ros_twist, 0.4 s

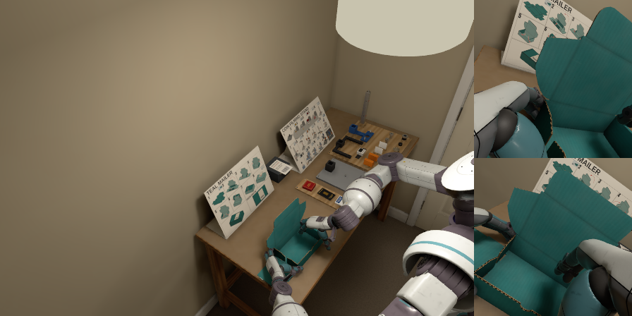R 547 110 99, 0 0 -100, 100 4 0, 119, tips 21 -13 152, 29 129 153, 6 127 155. L 603 239 22, 3 -85 -53, -100 -3 -1, 119, tips 22 18 149, 30 -142 145, 6 -137 151. Base. Camera 35 973 1493, 56 -49 -66, -71 -70 -8

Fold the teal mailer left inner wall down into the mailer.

right_twist: {linear: {x: 0.000, y: 0.000, z: 0.000}, angular: {x: 0.00, y: 0.00, z: 0.00}}
right_gripper: {position: 0.104}
right_thumb: {thumb_x: 0.000, thumb_y: 0.023, thumb_z: 0.003}
right_index: {index_x: 0.000, index_y: -0.035, index_z: 0.003}
right_middle: {middle_x: 0.000, middle_y: -0.034, middle_z: 0.000}
left_twist: {linear: {x: 0.000, y: 0.000, z: 0.000}, angular: {x: 0.00, y: 0.00, z: 0.00}}
left_gripper: {position: 0.119}
left_thumb: {thumb_x: 0.000, thumb_y: 0.009, thumb_z: -0.002}
left_index: {index_x: 0.000, index_y: 0.000, index_z: 0.000}
left_middle: {middle_x: 0.000, middle_y: -0.010, middle_z: 0.000}
cmd_vel: {linear: {x: 0.000, y: 0.000}, angular: {z: 0.000}}
